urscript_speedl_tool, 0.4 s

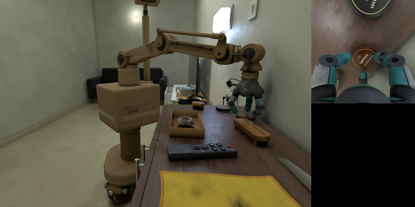R 362 204 659, 1 100 0, 99 -1 -14, 57, tips 0 -40 119, 33 19 119, -33 19 119. Camera 1027, 0 26 97, 100 1 0

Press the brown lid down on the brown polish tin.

speedl(in_tool([0.004, 0.003, -0.004, 0.03, -0.01, 0.00]), a=5)
rq_move(163)
set_thumb([0.000, 0.009, 0.000])
set_index([-0.010, -0.007, 0.001])
set_middle([0.012, -0.007, 0.002])
